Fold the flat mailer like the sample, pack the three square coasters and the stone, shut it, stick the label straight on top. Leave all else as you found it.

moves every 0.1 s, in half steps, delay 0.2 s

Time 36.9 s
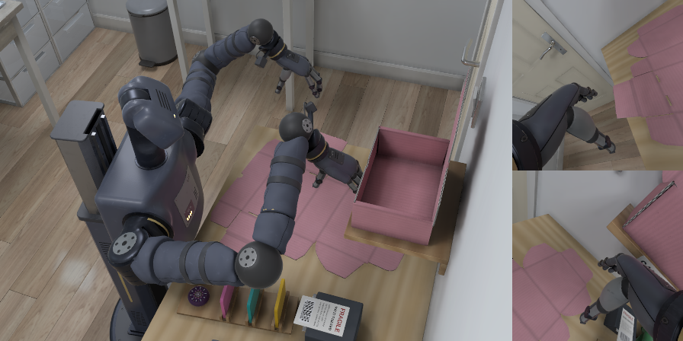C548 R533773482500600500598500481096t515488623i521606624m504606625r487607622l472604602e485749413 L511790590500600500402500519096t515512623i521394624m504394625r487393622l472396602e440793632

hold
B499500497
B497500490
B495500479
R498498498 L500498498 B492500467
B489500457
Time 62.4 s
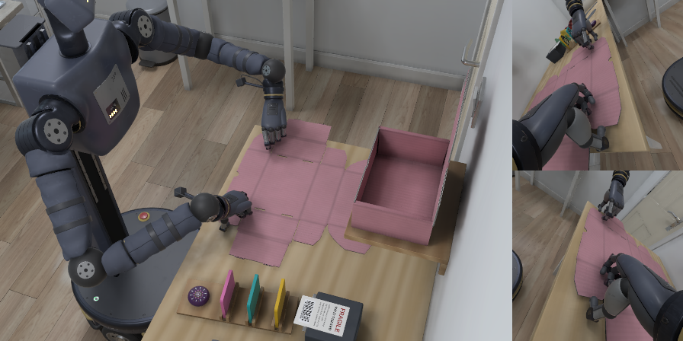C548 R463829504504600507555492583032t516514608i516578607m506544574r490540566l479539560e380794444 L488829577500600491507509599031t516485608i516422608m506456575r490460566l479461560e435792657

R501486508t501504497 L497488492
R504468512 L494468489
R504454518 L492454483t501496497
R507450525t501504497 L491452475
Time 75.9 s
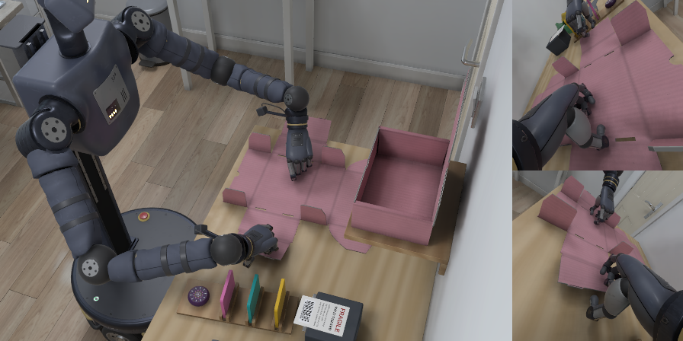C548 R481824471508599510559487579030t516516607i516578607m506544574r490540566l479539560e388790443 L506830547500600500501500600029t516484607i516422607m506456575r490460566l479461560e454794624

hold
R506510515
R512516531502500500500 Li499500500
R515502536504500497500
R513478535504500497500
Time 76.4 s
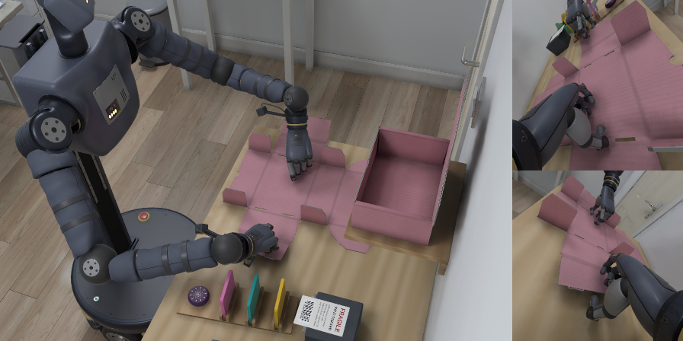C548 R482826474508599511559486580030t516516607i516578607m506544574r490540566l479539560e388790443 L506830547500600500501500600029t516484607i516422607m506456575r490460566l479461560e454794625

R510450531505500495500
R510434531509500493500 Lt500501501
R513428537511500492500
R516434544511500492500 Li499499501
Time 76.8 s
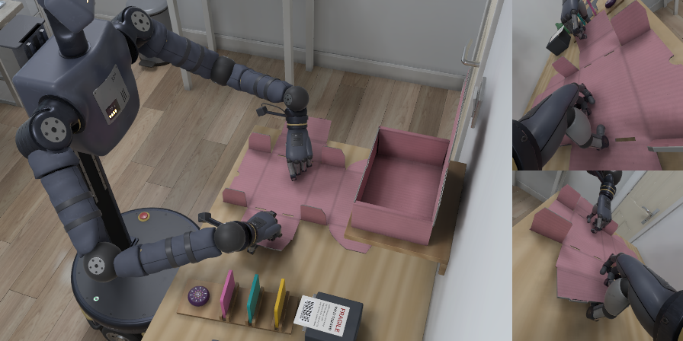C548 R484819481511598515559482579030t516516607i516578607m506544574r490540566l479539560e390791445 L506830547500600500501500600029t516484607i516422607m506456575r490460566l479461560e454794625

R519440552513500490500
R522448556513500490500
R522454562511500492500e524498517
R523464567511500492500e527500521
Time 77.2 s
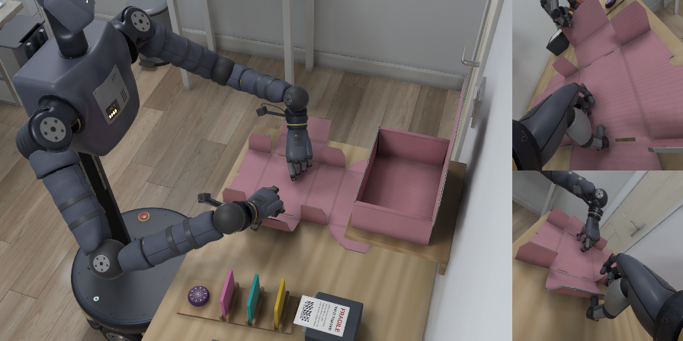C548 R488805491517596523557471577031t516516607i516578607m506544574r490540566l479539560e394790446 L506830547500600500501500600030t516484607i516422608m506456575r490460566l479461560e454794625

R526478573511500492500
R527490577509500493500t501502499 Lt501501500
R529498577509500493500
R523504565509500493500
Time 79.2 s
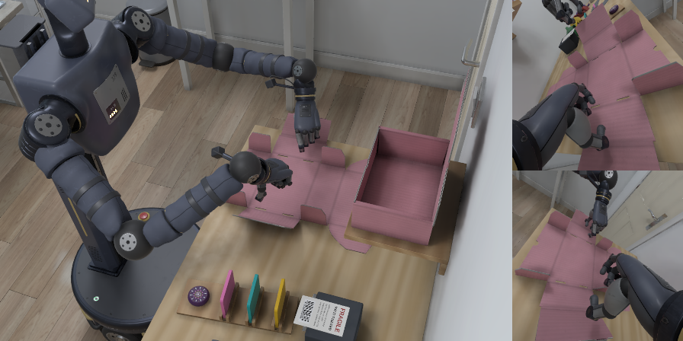C548 R491796502500600500560499580030t516517607i516578607m506544575r490540566l478539560e411777451 L514821569500600494501506600030t516484607i516422608m506456575r490460566l479461560e453789636

R520590560 L536482600494500501500
R520590560 L535490596494500499500
R519586554 L524520571494500499500
R516576544 L512546541494500501500
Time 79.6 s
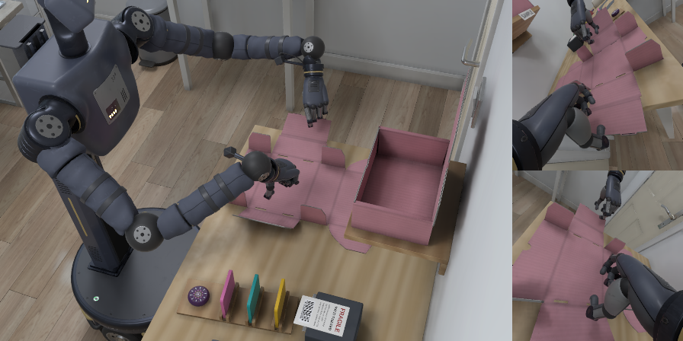C548 R496813516500600500560500580030t516517607i516578607m506544575r490540566l478539560e415783461 L521817590500599490501510599030t516484607i516422608m506456575r490460566l479461560e452785644

R507562525 L504538514
R503544510 L502514502
R500524502
hold
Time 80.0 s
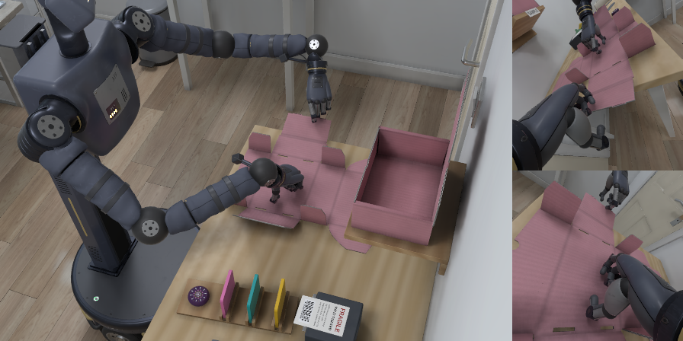C548 R498829524500600500560500580030t516517607i516578607m506544575r490540566l478539560e416789469 L524823598500599486501514599030t516484607i516422608m506456575r490460566l479461560e452784646

hold
hold
hold
Rt499499501i499500501
L496504488
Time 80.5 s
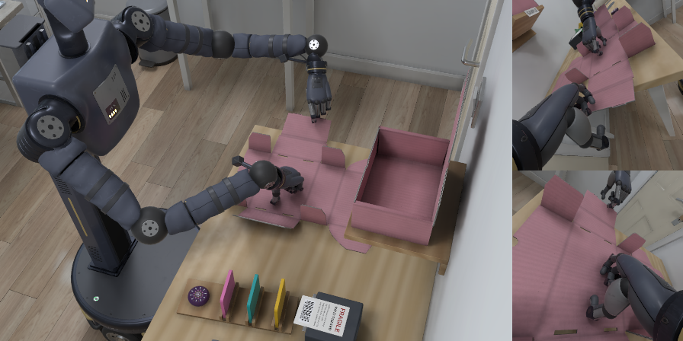C548 R499830524500600500560500580029t516517607i516578607m506544575r490540566l478539560e415790470 L524823598500599486501514599030t516484607i516422608m506456575r490460566l479461560e452784646

Ri499501501 L489514465
Rt500499500 L483520450
L483518448
L486494455496500501500
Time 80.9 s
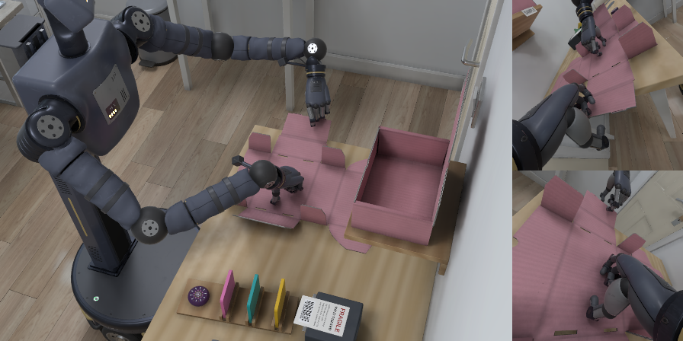C548 R499830525500600500560500580030t516516607i516577608m506544575r490540566l478539560e415790470 L522825593500599486501514599030t516484607i516422608m506456575r490460566l479461560e451786645

L487456465490500499500e499496506
L487428467486500500500
Ri499502500 L487424461486500500500
L486428454486500502500
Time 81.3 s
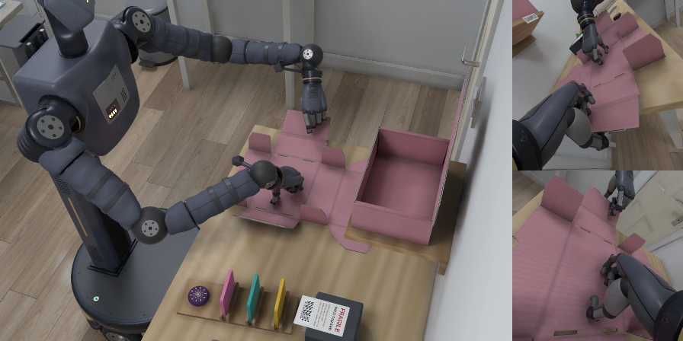C548 R499830525500600500560500580030t516516607i516577608m506544575r490540566l478539560e415790470 L519820584500598482501518598030t516484607i516422608m506456575r490460566l479461560e450788644

L483434446484500502500
L480442440484500500500t501500499
L477454433484500500500
L474466425484500500500
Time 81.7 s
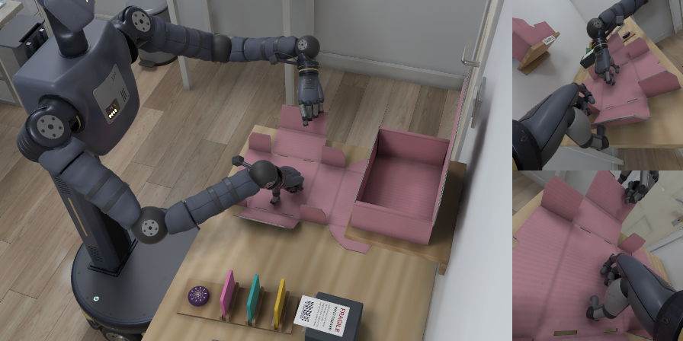C548 R499830525500600500560500580031t516516607i516578607m506544575r490540566l478539560e415790470 L516805574500596471501529596030t516484607i516422608m506456575r490460566l479461560e451787643

Rt501499500 L473480421486500502500
L473492417486500502500
Ri500500501 L472502415486500502500t501499499m500501499
L486504457494500501500
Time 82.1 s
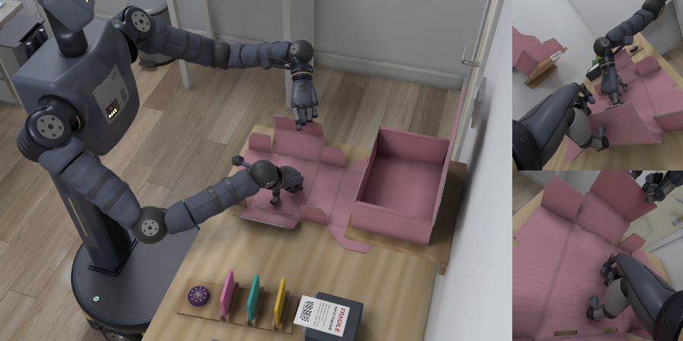C548 R499830525500600500560500580031t516516607i516579607m506544575r490540566l478539560e415790470 L510798558500592462501538592031t516485607i516422608m506456575r490460566l479461560e452790638

L512498531508500499500
L532500585518498500500
L536514602522500501500
Rt501500500 L536526602524500501500t499501500
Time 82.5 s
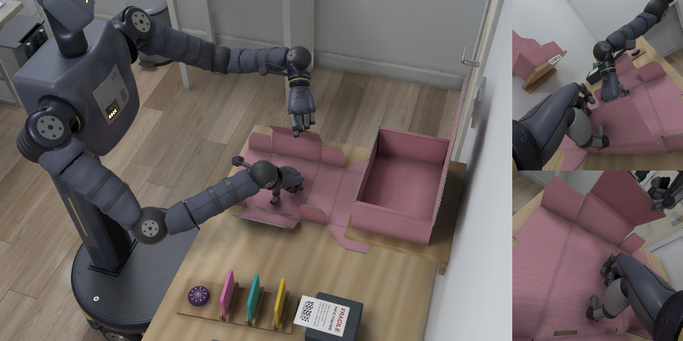C548 R499830525501600500560499580031t516516607i516579608m506544575r490540566l478539560e415790470 L509797555500592462501538592029t517483607i516422608m506457574r490460566l479461560e452791635

L538530598526500500500
R497482496 L532512586526500498500
R497442494i500499500 L525480565524500499500
R496408486 L509452525520500499500
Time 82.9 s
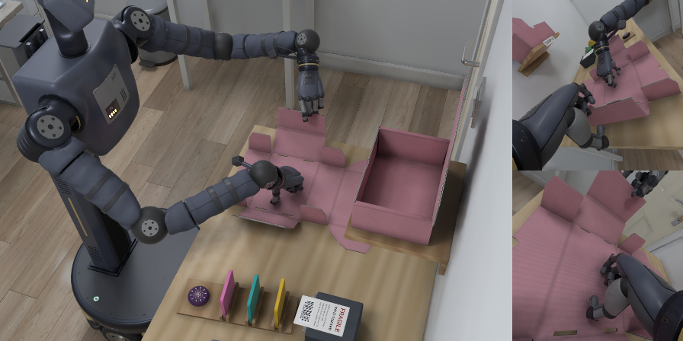C548 R499830525500600500560500580031t516516607i516579608m506544575r490540566l478539560e415790470 L517802577500598479501521598029t516484607i516422608m506457574r490460566l479461560e453785643

R491400475t499500500 L491444477518500500500
R487404463 L473450433516500500500
R484408456 L465462406516500500500
R483412452e503458459 L471478419512500500500
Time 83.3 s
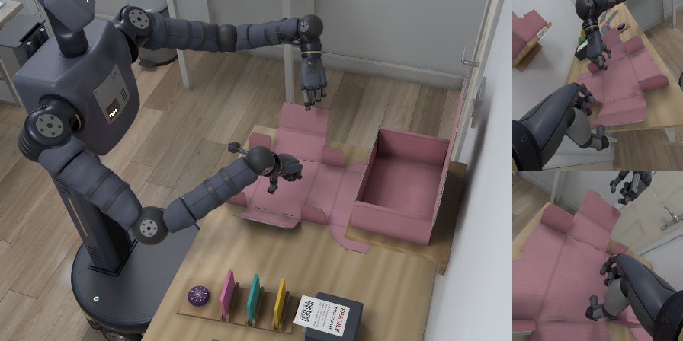C548 R497811521501600500560500580030t516516607i516578608m506544575r490540566l478539560e417785466 L517793580500600493501507600030t516484607i516422608m506457574r490460566l479461560e458777644

R483412452 L486490459506500499500
R487430463 L497498492
R492466485
R498492498
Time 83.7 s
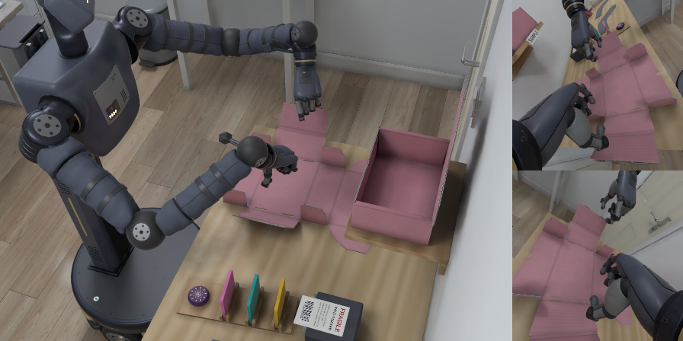C548 R494793510501600500560499580030t516516607i516578608m506544575r490540566l478539560e417777458 L513789567500600501501499600030t516484607i516422608m506457574r490460566l479461560e463776636

hold
hold
hold
R500500500
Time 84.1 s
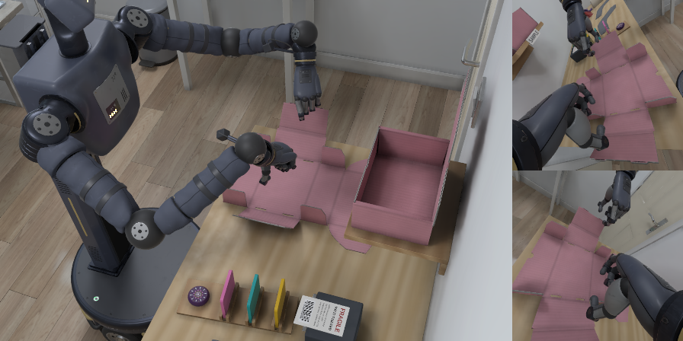C548 R493790510500600500560500580030t516516607i516578608m506544575r490540566l478539560e417775456 L513789567500600500501500600030t516484607i516422608m506457574r490460566l479461560e462776636

Lt501502504i500497505m500500504r500500501
Lt504509512i501488514m499497520r500502512l501502505
Lt499518516i502479516m498476542r499492537l501500525
Lt499523512i504477510m498445545r497461553l497477546
Lt498519505i505486503m499447529r498435541l492442539
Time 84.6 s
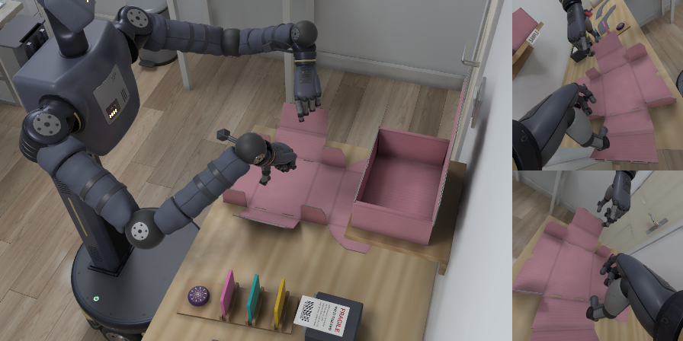C548 R494790510500600500560500580030t516516607i516578608m506544575r490540566l478539560e417775456 L513789567500600500501500600040t518489615i516413618m505456587r490462574l479462563e462776636

Lm500462509r499449519l492438517
Lt499504499m500483500r500473501l497461498
Lr500488498l500484494
Ll500494497
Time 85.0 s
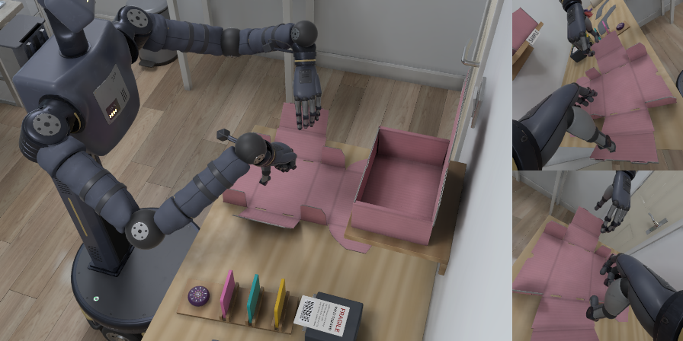C548 R494790510500600500560500580030t516516607i516578608m506544575r490540566l478539560e417775456 L513789567500600500501500600096t516511623i521395625m504399626r488403624l472406607e462776636

Rt500500502i500502503m500500501 Ll500496498
Rt501495509i500508511m500501513r500499505l501499501 Li500498499l500498499
Rt502486515i502518516m499512534r499503529l501498516
Rt500478514i503523512m498542546r496531552l499512540
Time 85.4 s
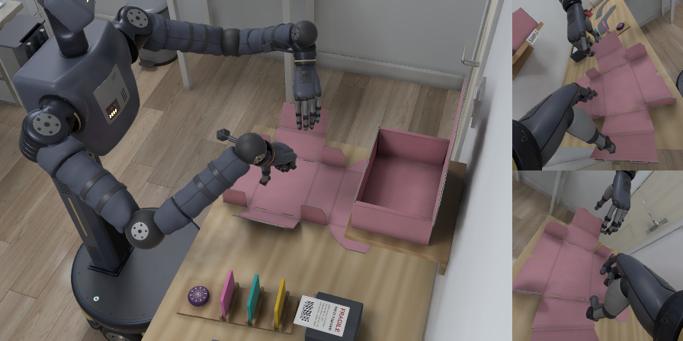C548 R493790510500600500560500580031t516515608i516579610m506544575r490540566l479539560e417775456 L513789567500600500501500600096t515512623i521396625m504394626r488394622l472396603e462776636

Rt497478507i505517505m498554536r497562548l493545546
Rt500486501m499545516r499561525l492565525
Rt499494499i502503500m500526502r501532505l495549504
Rm500512500r501514498l499525493
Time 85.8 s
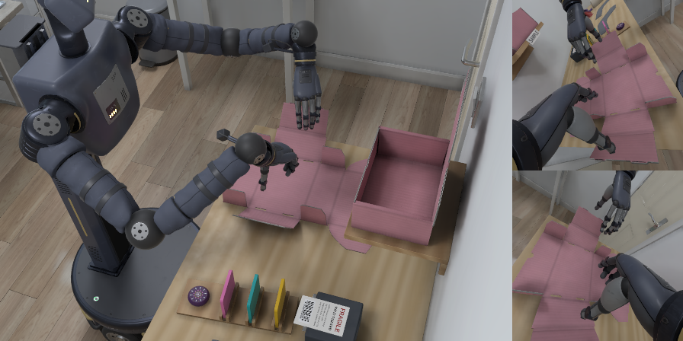C548 R493790510500600500560500580090t515491624i520604624m504588625r487582623l475564608e417775456 L513789567500600500501500600096t515512623i521398625m504394626r488394622l472396602e462776636

Rm500506500l500508496
Rl500505498
R486502502497496494500t500513502i500492501m500491500r500492499l500497502 L486502500499504494500t500492502i500506500m500508500r500508500l500506503
R462506505490490483500t500516502i500488501m500488500r500489500l500492504 L460506501495510480500t500488502i500510500m500511500r500511500l500509505
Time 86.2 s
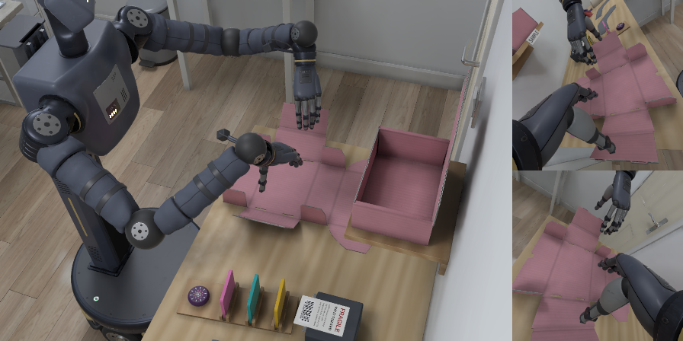C548 R493790510500600500560500580096t515488623i521604625m504606626r488606622l472603603e417775456 L513789567500600500501500600096t515512623i521398625m504394626r488394622l472396602e462776636

R443506510486486474500t500514501m500489500r500489500l500491505 L440508504494514471500t500488501m500511500r500511500
R435506511486486470500t500509499i501495498m500489499r500488500l500491504 L432508505494514469500t500489500i500509500m500511500r500511500l500506503
R435508511486486470500t500509500i501494499m500489500r500488500l501492503 L434510503492516469500t500491500i500511500m500512500r500511500l501509503
R439510508486484472500t500512500i500490500m500488500r500488500l501488502 L438512502492516469500t500490500i500511500m500512500r500511500l501510502
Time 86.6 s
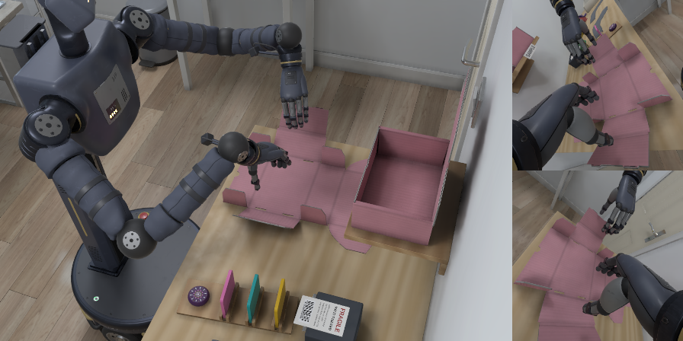C548 R486791511514599494553498584074t515504625i521592626m504594626r488594622l472596607e412778452 L505791567515599497509502600078t515500625i521408626m504406626r488405622l472404607e457779642

R441512508486484474500t500512500i500488500m500488500r500488500l500488501 L440514504494514469500t500490500i500510500m500512500r500511500l500511501
R443512510486486474500t500510500i500489500m500488500r500488500l500489500 L440516506494514471500t500491500i500511500m500512500r500512500l500512500
R447518511486488474500t500507500i500489500m500495500r500495500l500492499 L446520505494514473500t500491500i500505500m500505500r500511500l500511500
R457526512487490476500t500502500i500495500m500495500r500496500l500497500 L454526506494510473500t500491500i500506500m500506500r500505500l500505500
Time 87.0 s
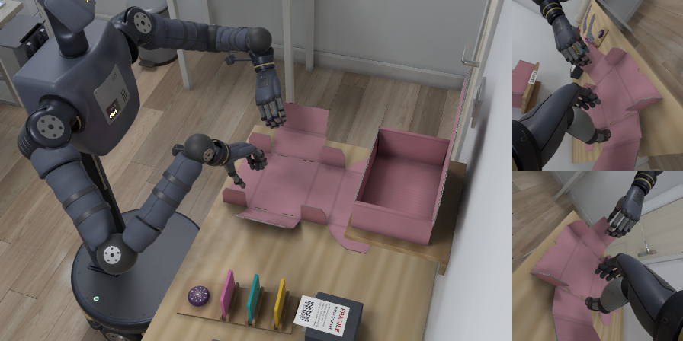C548 R473793512536592487543496590048t515517625i521581626m504579625r488578622l473581610e400783445 L492793568537592489520504598052t515488625i521421626m504421626r488419622l473417609e446784654

R465534511487490478500t500499500m500499500l500497500 L465534507495508475500t500497499i500504499m500503499r500503500l500503500
R471538512487492480500t500507498i500496499m500496499 L469540508497508476500t501486497i500511498m500508498
R473540512489494479500t500502500i500498500m500498500 L471540508497506476500t500497499i500503499m500501499
R473540512489494479500t500508498i500495499m500498499 L471542508497506476500t501487498i500506499m500503500
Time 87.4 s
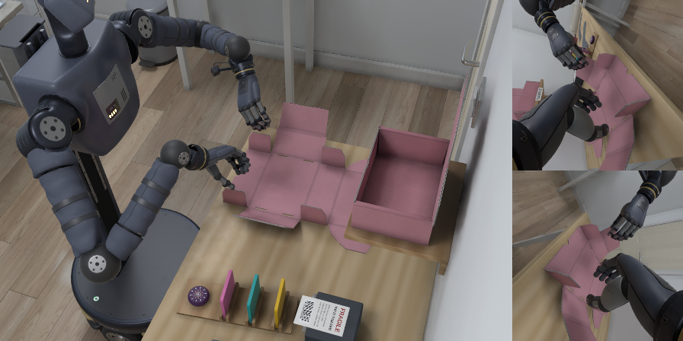C548 R465799514554582481536498593038t515520625i521574626m504573625r488573622l473575609e390787442 L484799569554582482528502596036t515480624i521429625m504428625r488427622l473425609e434785664

R477532509492494483500t500498500i500500501m500500501 L478532505498504482500t499504501i500495501m500498501
Rt500498500i500501500 L488516502499502492500
R498504500
hold
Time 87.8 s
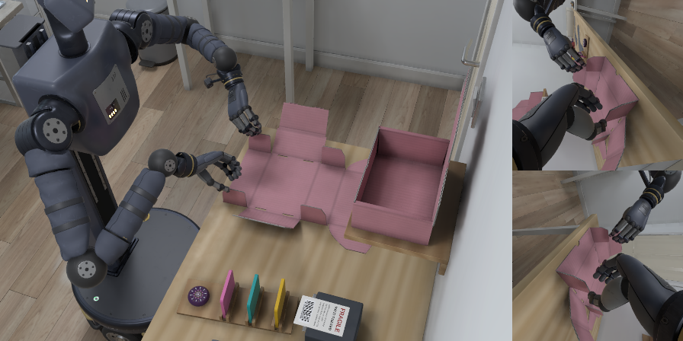C548 R460806517565573479532500595031t515525623i521570625m504571625r488572622l473574609e380792442 L479806570565573479532500595026t516472623i521432625m504430625r488428622l473426609e422785670

Rm500500499
R500508500498500498500t500504500i500496500m500494499r500495500l500496500 L500506500500500498500t500496500i500505500m500505500r500506500l500505500
R502522500497500496500 L500522500497500494500
R504534499497500494500i500496500m500495500r500495500l500496500 L502534498497500494500t500496500i500505500m500505500r500506500l500505500
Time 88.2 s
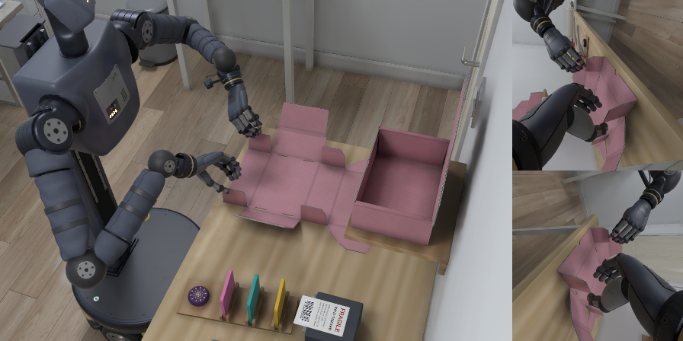C548 R461806516565573479532500595034t515523624i521571625m504571625r488572622l473574609e380792442 L479806570565573478532500595033t515477624i521429625m504429625r488428622l473426609e422785670

R504536499497500492500t500503500i500496500m500496500r500495500l500495500 L504538497497500494500t500497500i500505500m500505500r500506500l500505500
R502538500499500492500i500496500m500496500r500495500l500495500 L504536497497500492500t500497500i500505500m500505500r500506500l500505500
R502536500499500492500t500503500i500496500m500495500r500495500l500495500 L502536500497500492500t500497500i500505500m500505500r500506500l500505500
R502528500497500494500t500503500i500495500m500495500r500495500l500494500 L500528500499500494500t500496500i500505500m500505500r500506500l500505500
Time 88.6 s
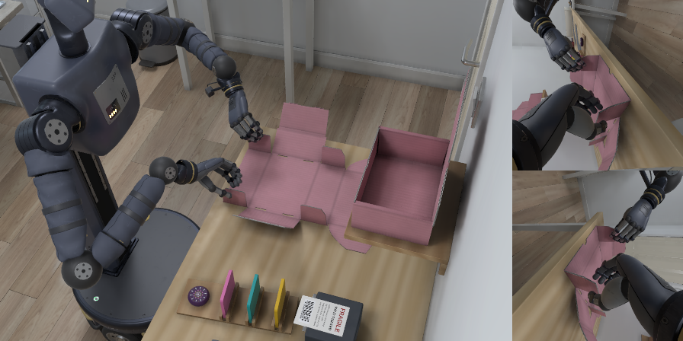C548 R462813516568570477532500595023t515527624i521566625m504564625r488565622l472568609e376795443 L479813569568570477532500595021t515472624i521436625m504436625r488437622l472433609e418787670

Rt500503500i500495500m500495500r500495500l500494500 L500514500i500505500m500505500r500506500l500505500
Rt500503500i500495500m500495500r500495500l500494500 Lt500496500i500505500m500505500r500506500l500505500
Rt500503500i500495500m500495500r500495500l500494500 Lt500496500i500506500m500505500r500506499l500505500
Rt500504500i500495500m500495500r500495500l500494500 Lt500496500i500506500m500505500l500505500
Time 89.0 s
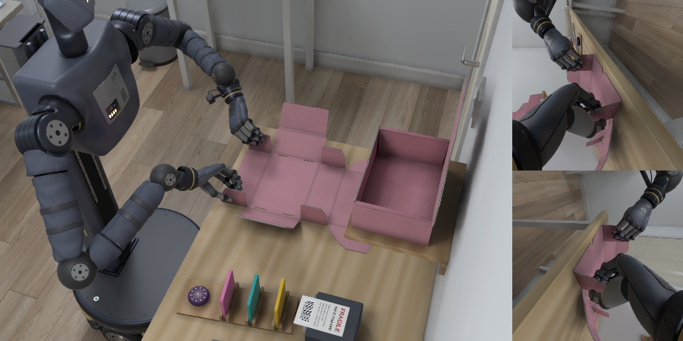C548 R462817516570567476532501595014t515531624i521560625m504558625r488559622l472560609e373797444 L480817569570567476532500595011t515468624i521442626m504442625r488444622l472439609e415789670

Rt500504500i500495500m500495500r500494500l500495500 Lt500496500i500505500m500505500l500505500
Rt499504500i500495500m500496500 Lt500496500r500501500
Rt499504500i500495500 Lt500499500m500501500r500502500l501504500
Rt500504500 Lt501487495i499509496m500503498r500504500l501505500
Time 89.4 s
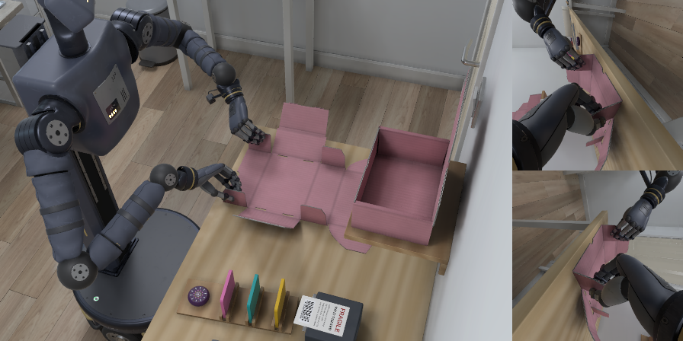C548 R462817516570567476532500595004t516535624i521554626m504552625r488553622l472554610e373797444 L480817569570567476532500595001t515464624i521447626m504448625r488449621l472445609e415789670

Rt501506498i500496498m500498499r500496500l500496500 Lt503474488i499516493m501506496
R506498499503500508500t502520492i499490495m501494497 L504498497503500508500t504466482i498520490m501509495
R514492496509500521500t504531484i498483491m501491495 L511492494507500521500r501505498
R521486493513500533500t504533483i498481491m501490495r501494497 L519490491511500533500i493520490r501506497
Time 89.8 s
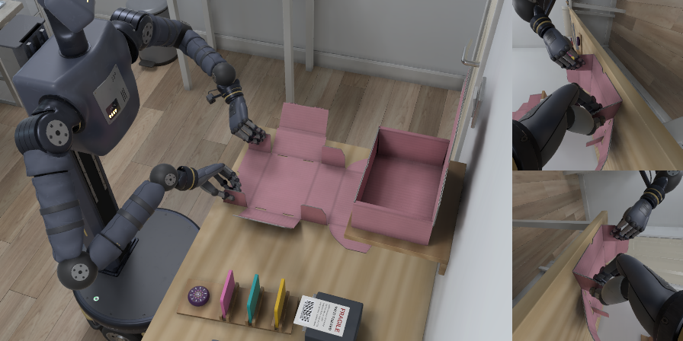C548 R462817516570568476532500595000t515537624i521552626m504551625r488549622l472551610e373797444 L480817569570567476532500595000t516462624i525449626m504450624r487451622l473450609e415789670

R524486495513500537500 L523488489513500537500
R524488495513500537500m500490495 L523488489513500537500
R524488495513500537500t504533483 L523488489513500537500
R524490495513502537500 L523490489511498539500
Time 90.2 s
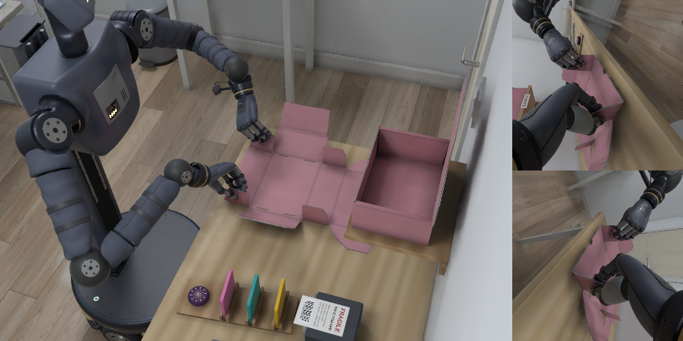C548 R465815515553583482531500595000t516538624i521550625m505550625r488548622l472549610e382792442 L483815568553583483532499595000t516462624i522450625m505450624r487452622l473451609e426789665

R524492495513502537500 L523494489511498539500
R525496495513500537500 L523496489513500537500
R525498495513500539500 L523498489513500537500
R525500495513502539500 L524502487513498539500
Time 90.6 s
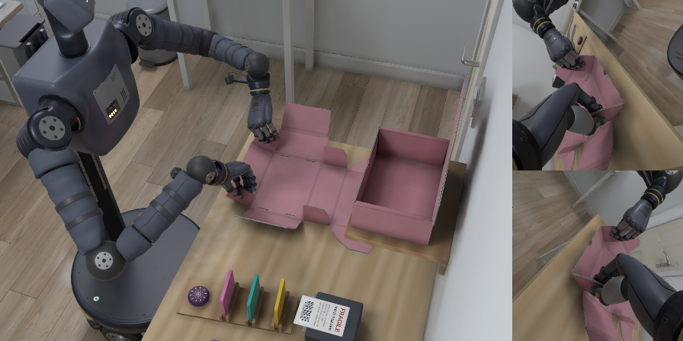C548 R469814514529595490532500595000t515538624i520550625m504549625r488548622l472549610e393787444 L487814566529595490532500595000t516462624i522450625m505451624r487452621l473451609e439789656

R525504495513502537500 L525504489513498539500
R527508494513502537500 L525508489513498539500t504466483i497518491m500506497r502506497
R525510495513502539500 L525512489513498539500
R527514492513502537500 L525516489513498537500
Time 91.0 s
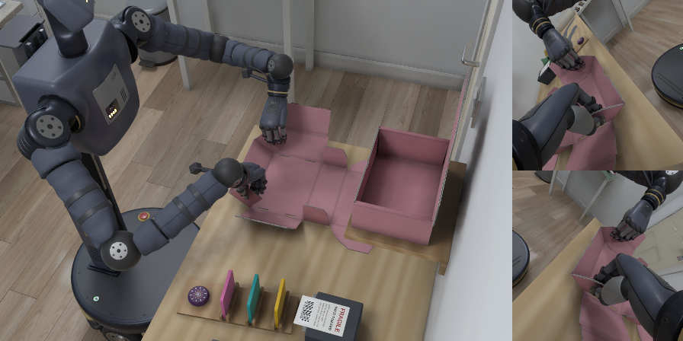C548 R474813513503600499531500595000t515538624i520550625m504549625r488548622l472549610e403783448 L491813565502600500533500595000t516463624i522451625m505451624r487452621l473451609e450787644

R527520492511502535500 L527520488511498535500
R531532492508502527500 L530532486510498527500
R537548489504500516500 L534550485
R531552490 L531554490
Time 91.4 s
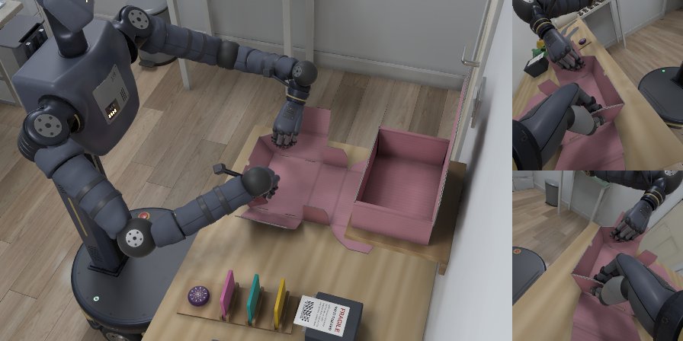C548 R479814512478597508531500595000t515538624i520550625m504549625r487549622l472549610e412780455 L496814562477597507532501595000t516462624i521451625m505450624r488451622l473451609e459784632

R513542494i499484493r501492496 L516542496m500509496r501506497
R502524500
hold
hold
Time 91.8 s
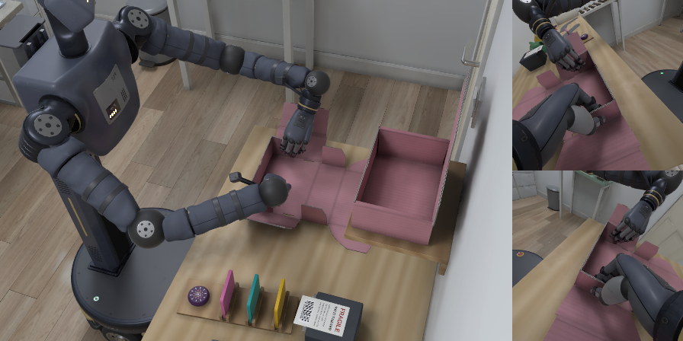C548 R484819510473596509531499595000t515538624i520550625m503550625r487550623l472549610e417779460 L501819561473596509532500595000t516462624i521451625m504450625r488450622l473451609e462783624

L500514500t502482493i499509496m501505497r500503499
Lt501500500i500501500m501500500r500501500
Ri499484492r503491496 Lt500501500i500498500m500498500r500499500l500498500
Lt500502500i500496500m499497500r500497500l500497500
Lt500502500i500494501m499496500r500496500l500495500
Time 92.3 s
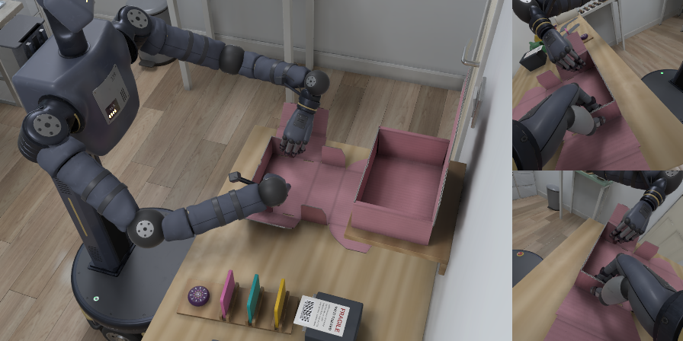C548 R484819510474596509531499595000t515538624i520550625m503550625r486549623l472549610e417779460 L500819561474596509532500595000t515463624i522450625m505449625r487449623l473451609e462783624

L504504501500500498500t500507500i501488500m500490500r500487500l500488500
L518496498496498486500t500513500i501480499m500488500r500483500l500483500
L530488496494498473500t500509500i500485498m500488500r500487500
L536482495495498464500t500502500i499492499m500493500r500495499
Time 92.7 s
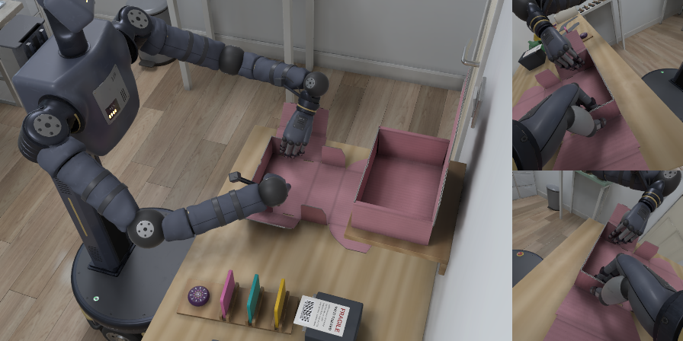C548 R484819510474596509531499595000t515538624i521549625m503550625r487549623l472549610e417779460 L500821561474596509532500595007t515467624i522446627m504444625r487444623l473445609e462784624

L538482495495496464500l500497500
L541488490494498471500
L547494488495498478500
L554498483
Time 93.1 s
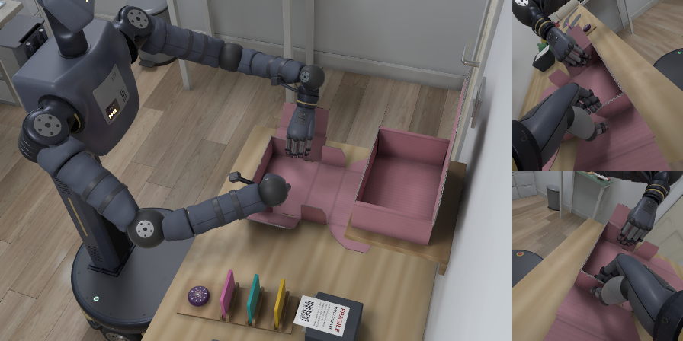C548 R484819510474596509531499595000t515538624i521549625m503550625r487549623l472549610e417779460 L508817559497600505530496595027t515475624i521432625m504433625r487432622l473431609e461783627

Rt503533483i499485493r502491495 L560502480
L562506479
L562506479
L562504479
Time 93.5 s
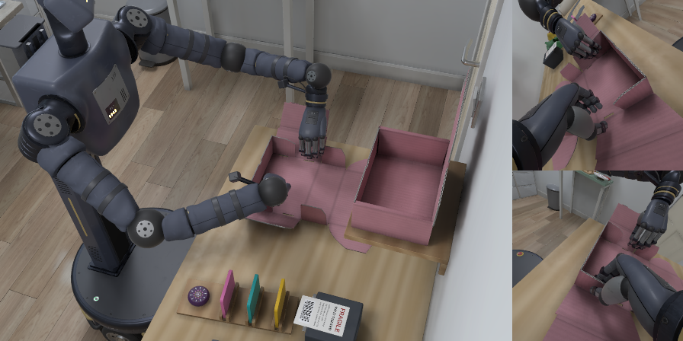C548 R484819510474596509531499595000t515538624i520550625m503550625r487549623l472549610e417779460 L520817556506600503528495596026t515474624i521433625m504433625r487432622l473431609e465780622

L558504480
L537504487
L514502496502500498500
hold
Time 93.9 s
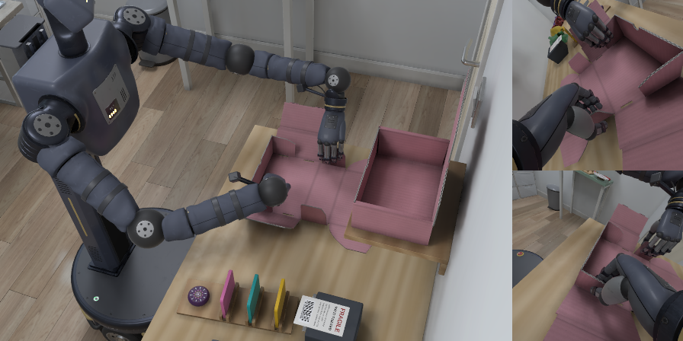C548 R484819510474596509531499595000t515538624i518550625m503550625r487549623l472549610e417779460 L532817552506600503528496596026t515474624i521433625m504433625r487432622l473431609e470771607

hold
hold
hold
hold
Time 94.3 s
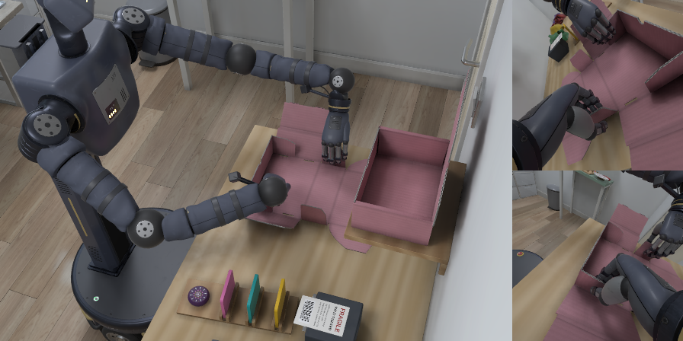C548 R484819510474596509531499595000t515538624i518550625m503550625r487549622l472549610e417780460 L534817551507600504528494596026t515474624i521433625m504433625r487432622l473431609e471769605

L502504500
hold
hold
hold
Lt500495500i500503501m500505500r500505500l500505500
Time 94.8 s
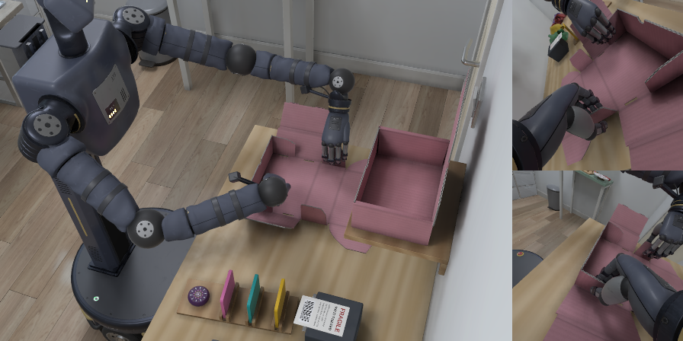C548 R484819510474596509531499595000t515538624i518550625m503550625r487549622l472549610e417780460 L534818551507600504528494596026t515474624i521433625m504433625r487432622l473431609e471769605

Rt502533483i501484492r502491495
Li500504500m500505500r500506500l500505500
Lt500496500i500506500m500505500r500506500l500505500
Ri499486493 Li500506500m500505500r500506500l500505500
Lt500496500i500505500m500505500r500506500l500505500
